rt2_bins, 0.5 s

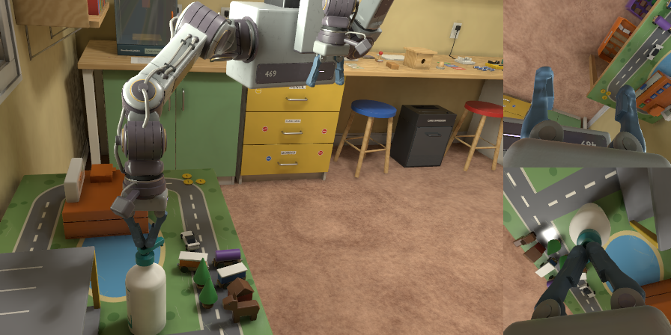R 438 -532 204, 14 -6 -99, -37 -93 0, 0. L 253 -39 412, 0 0 -100, 0 -100 0, 72. Base. Camera 1019 -677 650, -77 46 -45, 47 88 9

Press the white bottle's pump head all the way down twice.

0 130 127 137 128 128 128 255 128 128 128 128 128 128 0 128 128 128
